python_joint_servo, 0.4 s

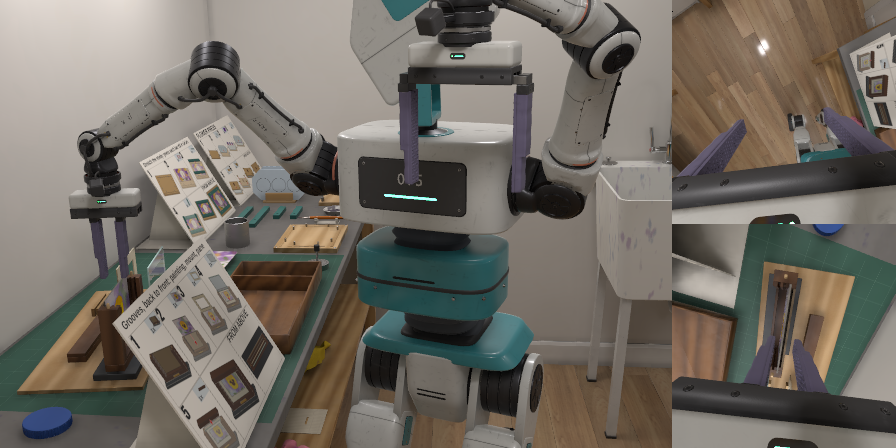R joints 136 11 113 99 43 60 65, 293 -584 190, 0 -1 -100, 47 -88 0, 30. L joints 150 17 -134 58 -34 108 -153, 466 204 479, 0 0 -100, 0 -100 0, 128. Torso joints 350. Base. Camera 1379 509 704, -85 -45 -28, -46 89 -4
right.servo_j([2.373, 0.187, 1.966, 1.732, 0.750, 1.043, 1.136])
right.gripper.move(0.030)
left.servo_j([2.626, 0.300, -2.335, 1.009, -0.597, 1.887, -2.677])
left.gripper.move(0.128)
torso.move(0.350)
base.move(0.000, 0.000, 0.000)

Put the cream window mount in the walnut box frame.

right.servo_j([2.470, 0.429, 1.809, 1.632, 0.658, 1.038, 0.968])
left.servo_j([2.626, 0.301, -2.335, 1.010, -0.597, 1.886, -2.676])
